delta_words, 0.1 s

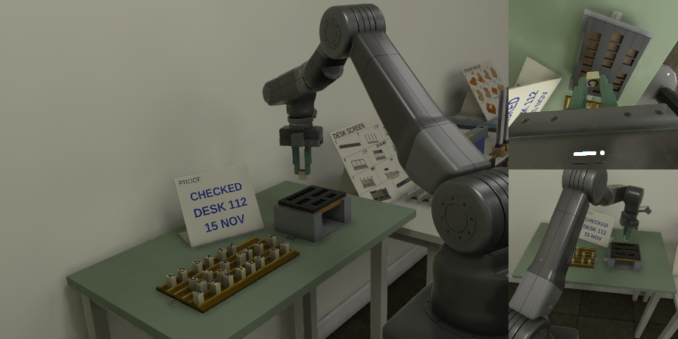R 106 444 1386, 0 100 -1, 93 0 -36, 19. Base. Camera 609, -2 30 95, 100 6 0

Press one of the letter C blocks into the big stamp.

R right 22 down 11 away 38 tipaway 1 cw 16 close 19 B500500500
